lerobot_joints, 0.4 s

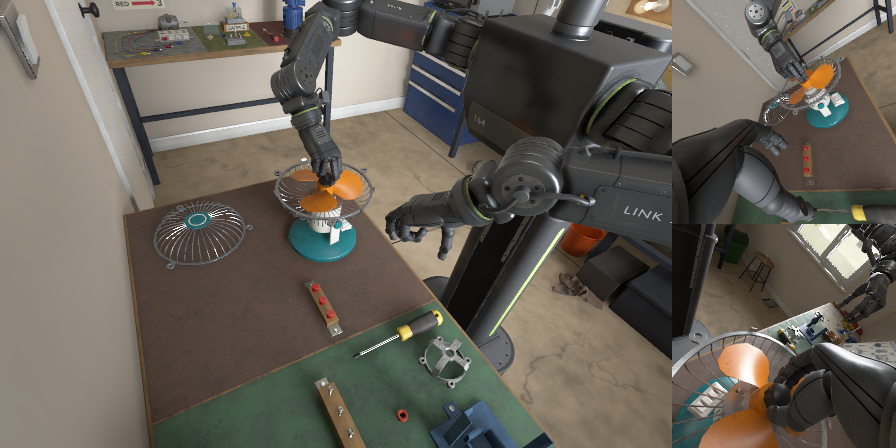R joints 101 51 -113 104 129 -57 -70, 448 -147 190, 0 -1 -100, -26 97 -1, 21, tips 11 21 104, 20 55 105, 5 55 105, -8 35 48, -18 34 43. L joints 119 63 -119 126 99 -43 -1, 431 150 258, 0 0 -100, -50 87 0, 66, tips 13 0 105, 20 -78 106, 5 -78 105, -8 -34 56, -18 -33 50. Torso joints 735. Base. Camera 740 428 651, -36 -64 -68, -89 44 6
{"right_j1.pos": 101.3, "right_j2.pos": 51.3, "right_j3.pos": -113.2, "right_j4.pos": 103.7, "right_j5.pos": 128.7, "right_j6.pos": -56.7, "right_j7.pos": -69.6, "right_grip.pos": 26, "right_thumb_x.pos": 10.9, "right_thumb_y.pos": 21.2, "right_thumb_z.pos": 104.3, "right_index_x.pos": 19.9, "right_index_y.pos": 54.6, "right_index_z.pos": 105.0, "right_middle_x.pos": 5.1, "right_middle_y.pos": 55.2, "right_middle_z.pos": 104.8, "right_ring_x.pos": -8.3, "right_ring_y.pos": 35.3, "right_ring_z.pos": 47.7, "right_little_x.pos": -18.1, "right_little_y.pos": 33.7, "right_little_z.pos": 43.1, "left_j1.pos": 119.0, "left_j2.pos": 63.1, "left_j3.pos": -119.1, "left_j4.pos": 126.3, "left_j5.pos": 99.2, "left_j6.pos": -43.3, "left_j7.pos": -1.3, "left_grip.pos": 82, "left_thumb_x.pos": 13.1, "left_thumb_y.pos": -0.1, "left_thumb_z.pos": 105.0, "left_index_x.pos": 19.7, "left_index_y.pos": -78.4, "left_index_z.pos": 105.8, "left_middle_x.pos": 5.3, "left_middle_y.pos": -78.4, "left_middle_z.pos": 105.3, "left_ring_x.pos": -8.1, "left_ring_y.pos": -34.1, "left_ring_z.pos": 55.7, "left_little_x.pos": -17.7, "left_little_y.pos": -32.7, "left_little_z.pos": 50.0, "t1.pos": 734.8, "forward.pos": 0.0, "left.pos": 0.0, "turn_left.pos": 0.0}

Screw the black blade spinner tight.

{"right_j1.pos": 116.8, "right_j2.pos": 56.0, "right_j3.pos": -131.6, "right_j4.pos": 123.2, "right_j5.pos": 84.7, "right_j6.pos": -30.2, "right_j7.pos": 11.6, "right_grip.pos": 8, "right_thumb_x.pos": 12.7, "right_thumb_y.pos": 32.1, "right_thumb_z.pos": 102.1, "right_index_x.pos": 19.1, "right_index_y.pos": 50.6, "right_index_z.pos": 104.0, "right_middle_x.pos": 4.6, "right_middle_y.pos": 51.1, "right_middle_z.pos": 103.4, "right_ring_x.pos": -8.4, "right_ring_y.pos": 34.6, "right_ring_z.pos": 48.3, "right_little_x.pos": -17.8, "right_little_y.pos": 33.8, "right_little_z.pos": 42.9, "left_j1.pos": 118.9, "left_j2.pos": 62.8, "left_j3.pos": -119.1, "left_j4.pos": 126.0, "left_j5.pos": 99.4, "left_j6.pos": -43.3, "left_j7.pos": -1.4, "left_grip.pos": 82, "left_thumb_x.pos": 13.0, "left_thumb_y.pos": -0.7, "left_thumb_z.pos": 105.0, "left_index_x.pos": 19.7, "left_index_y.pos": -78.0, "left_index_z.pos": 105.8, "left_middle_x.pos": 5.3, "left_middle_y.pos": -78.4, "left_middle_z.pos": 105.3, "left_ring_x.pos": -8.1, "left_ring_y.pos": -34.1, "left_ring_z.pos": 55.8, "left_little_x.pos": -17.6, "left_little_y.pos": -32.7, "left_little_z.pos": 50.0, "t1.pos": 734.4, "forward.pos": -0.1, "left.pos": 0.0, "turn_left.pos": 0.0}
